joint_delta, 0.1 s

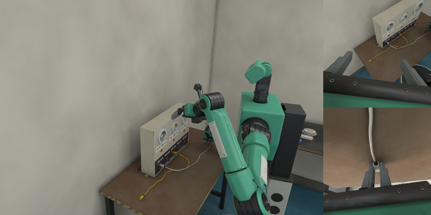R joints -15 1 16 121 -28 -100 74, 324 -462 21, -6 -55 -84, 100 -10 -1, 12. L joints 14 81 42 123 -61 89 -18, 387 387 615, 56 -54 -63, -81 -54 -25, 110. Torso joints 741. Camera 206 1312 1048, 28 -88 -38, -95 -31 1

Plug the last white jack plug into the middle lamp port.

R502505477541498475462488 L500499501500500501500500
